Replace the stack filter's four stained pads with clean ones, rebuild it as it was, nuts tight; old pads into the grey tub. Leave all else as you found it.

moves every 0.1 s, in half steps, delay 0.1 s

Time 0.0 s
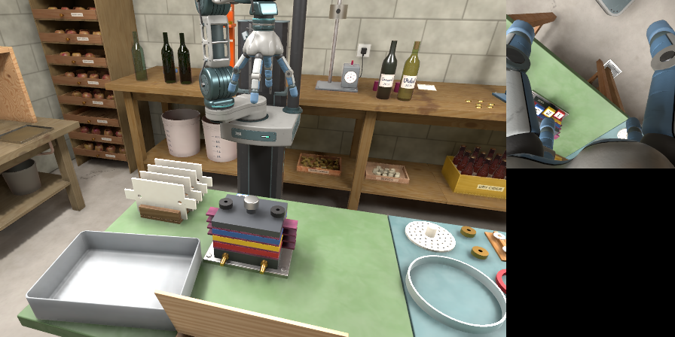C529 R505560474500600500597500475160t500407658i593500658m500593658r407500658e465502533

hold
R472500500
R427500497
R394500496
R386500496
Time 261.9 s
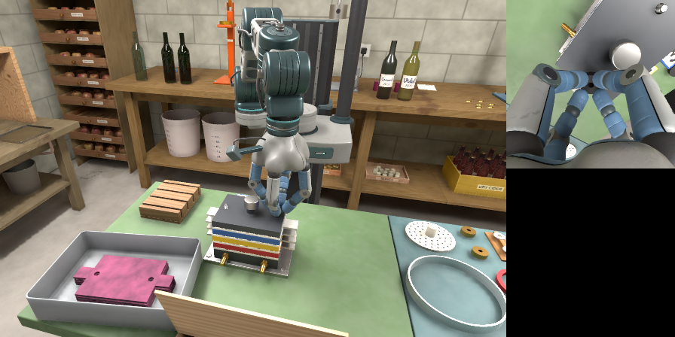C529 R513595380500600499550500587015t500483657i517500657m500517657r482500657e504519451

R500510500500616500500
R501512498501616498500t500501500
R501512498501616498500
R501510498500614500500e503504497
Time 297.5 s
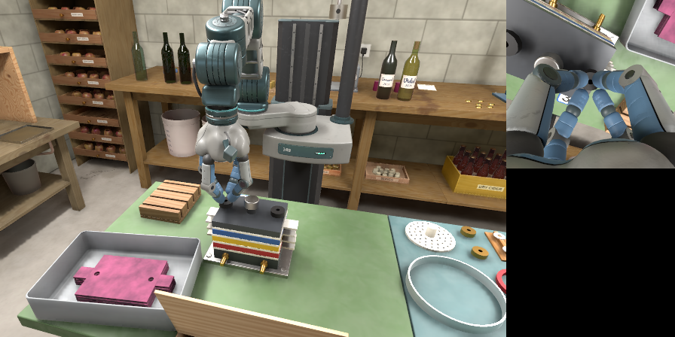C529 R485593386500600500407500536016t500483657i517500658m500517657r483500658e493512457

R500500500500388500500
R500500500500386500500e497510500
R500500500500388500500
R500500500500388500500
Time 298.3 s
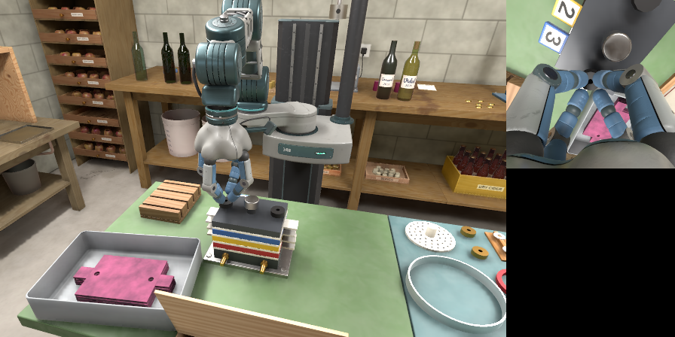C529 R485593386500600500462500407016t500483657i517500658m500517657r483500658e492513457

R500500500500388500500
R500500500500388500500
R500500500500388500500
R500500500499388502500e500506500
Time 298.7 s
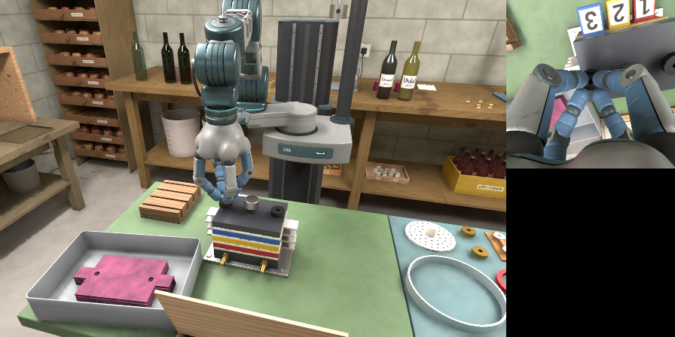C529 R485593386501600500552500415016t500483657i517500658m500517657r483500658e492514457

R500500500499388502500
R502500501500388500500
R501500498500388500500
R500500500500388500500
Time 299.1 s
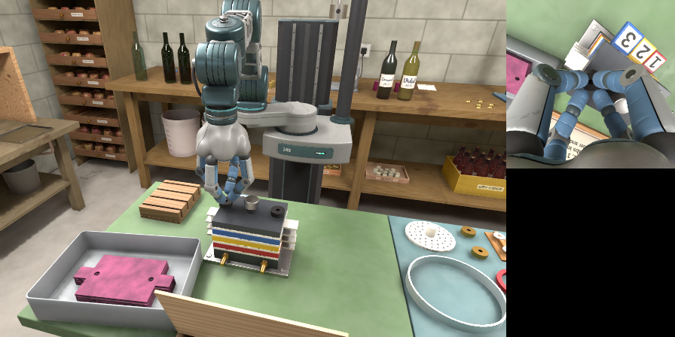C529 R485593386500600500598500481016t500483657i517500658m500517657r483500658e492515457

R500500500499388502500e500510503
R500500500499388502500
R502500501500388500500
R500500500500386500500
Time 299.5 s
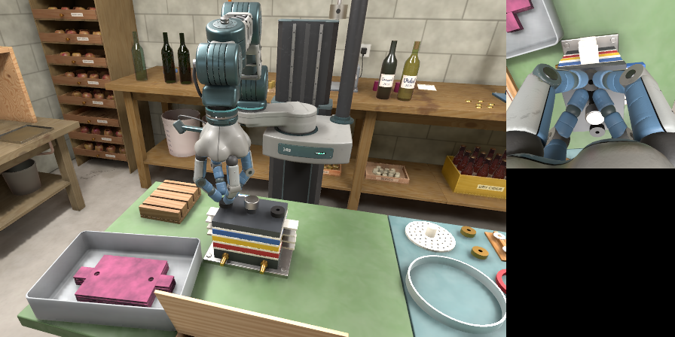C529 R485593386500600500580500560016t500483657i517500658m500517657r483500658e492516457

R500500500500394500500
R500504500500434500500
R501510498500476500500
R501516498
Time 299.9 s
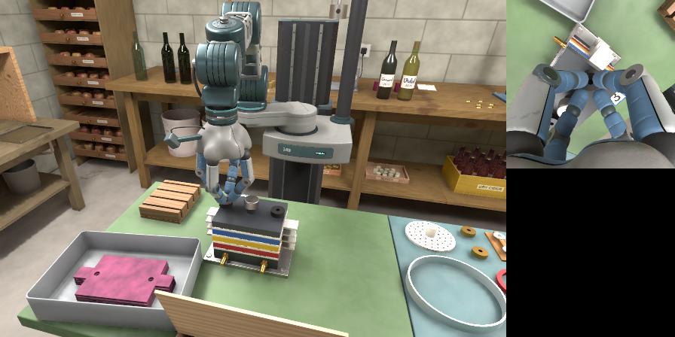C529 R485593386500600500531500595016t500483657i517500658m500517657r483500658e492516457

R500518500500508500500
R500514500500548500500
R500514500500590500500e500506500
R500514500500610500500e500508500
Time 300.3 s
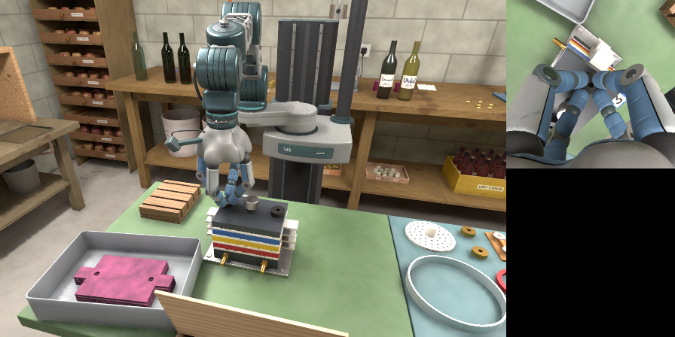C529 R485595386500600500551500586015t500483657i517500657m500517657r483500657e492516457

R502512501501614498500m500500501
R500514500501614498500i501500501
R500514500501614498500
R500514500500614500500
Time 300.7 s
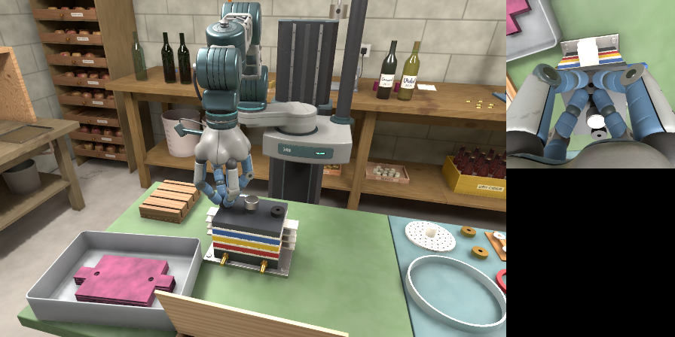C529 R485595386500600499598500520015t500483657i517500657m500517657r483500657e492515457

R500514500502614501500e503502500
R501514498503616500500e500508497
R501514498501616498500r499500500e498506496
R500514500500614500500m500501501
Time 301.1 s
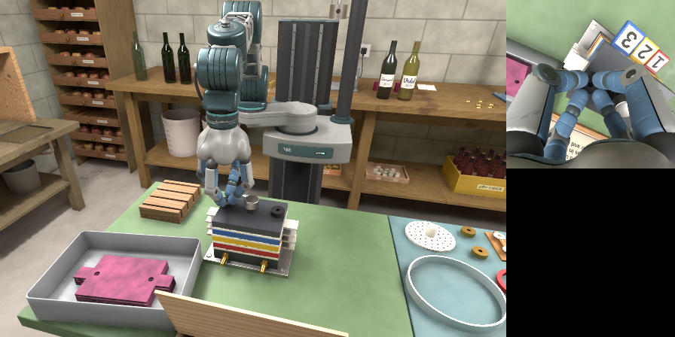C529 R485595386500600500581500441015t500482658i517500657m500516657r483500657e492515457

R500512500500614500500
R500512500501614498500t500501500i502500502
R501514498501614498500m500502501
R501514498502614501500e503508497
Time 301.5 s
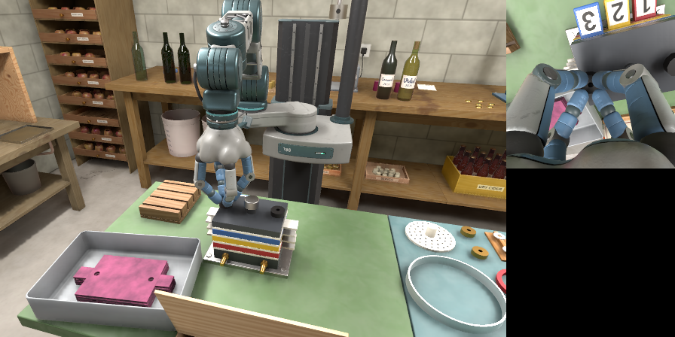C529 R485595386500600499511499401015t500483658i516500657m500516657r483500657e492514457

R501514498502614501500i503500502
R500514500501616498500
R498514499501616498500i504500502
R498514499500614500500
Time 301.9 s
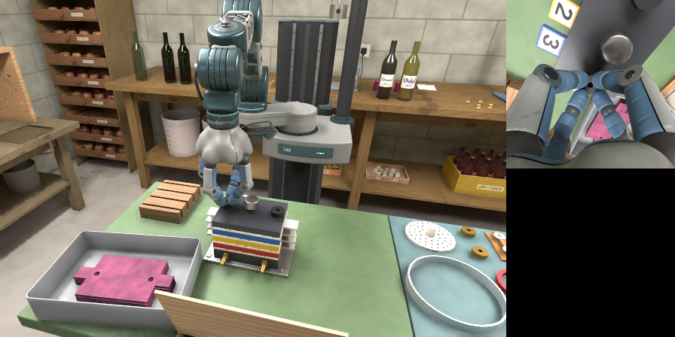C529 R485595386500600499433500426015t500483658i516500657m500517657r482500657e492514456

R500514500502614501500m500502502
R500514500501614498500i505500502r501500501e498504496
R500514500501614498500e498504496
R500514500501614498500e500500497
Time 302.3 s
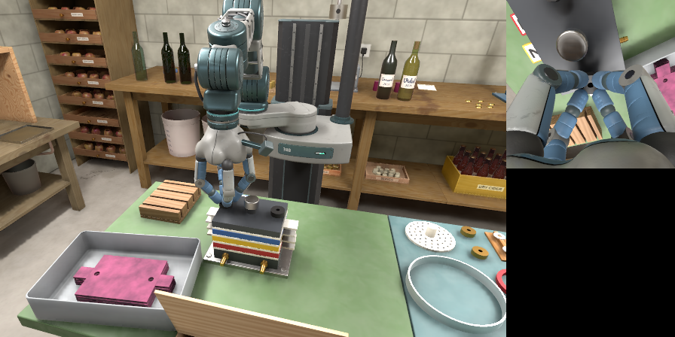C529 R485595386500600499400500499014t500483658i517500658m500516657r482500658e493513456

R500514500501616498500m500503502e498502496
R500514500501616498500i499500499m500503501
R500514500500614500500i498500499r500500499
R500514500500614500500m500504501
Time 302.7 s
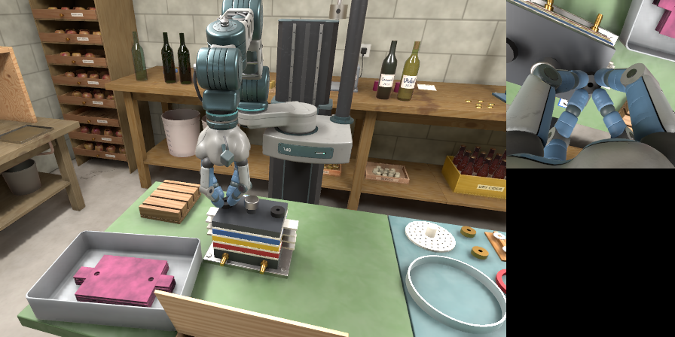C529 R485595386500600500433500574014t500483658i520500659m500516657r483500658e493512456

R500514500500608500500i498500499
R500512500501568498500
R500512500501526498500i498500499m500504502r501500500
Ri498500499
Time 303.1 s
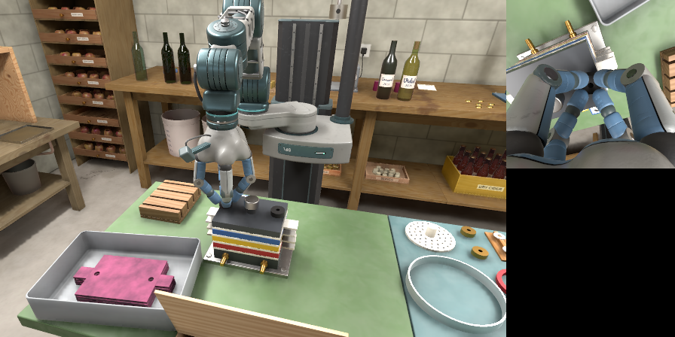C529 R485595386500600500487500599014t500483657i519500658m500517657r482500657e493512456

Rt500499499i497500499
R502510501
R502500501t500499500m500504503
R500488500500494500500
R500488500500454500500t500500501e499502504
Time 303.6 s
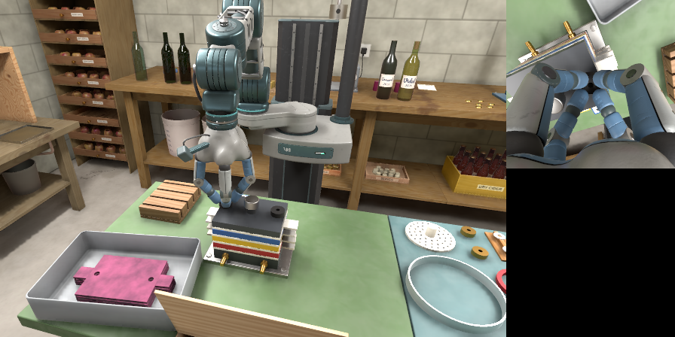C529 R485595386500600500487500599018t500482657i517500657m500519658r483500657e493511456

R500494500500412500500i500500499m500499499e497508503
R500500500500392500500i501500500m500497498
R500500500500388500500m500497498
R500500500500388500500r499500500
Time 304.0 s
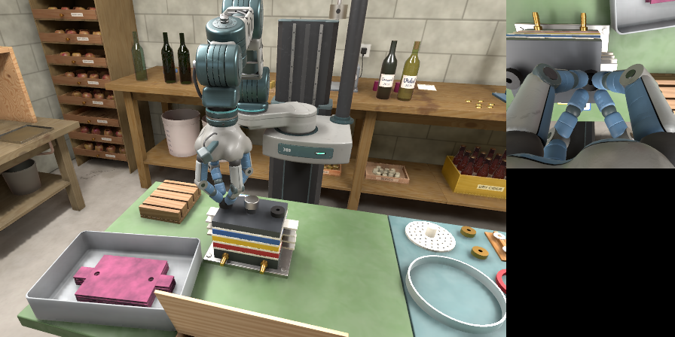C529 R485593386500600500431500572017t500482658i516500657m500519658r483500657e493512456

R500502500500388500500
R500502500500388500500e497510503
R500502500500388500500
R500500500500388500500
